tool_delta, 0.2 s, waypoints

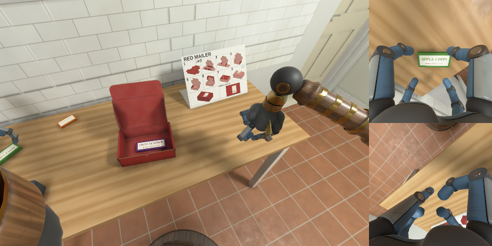R 293 571 418, 0 100 3, -48 -3 88, 15, tips 0 0 179, 34 0 132, 0 34 132, -34 0 132. L -852 643 423, 1 100 1, 36 0 -93, 115, tips 0 68 179, 68 0 179, 0 -67 179, -68 0 178. Base. Camera 726, 0 76 65, 100 0 0

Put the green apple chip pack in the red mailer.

R500500500500501500501t500499500i500500499m501500500r500500500 L497490524500499501501t500500500i501500500m500500500r500500500 B500500500
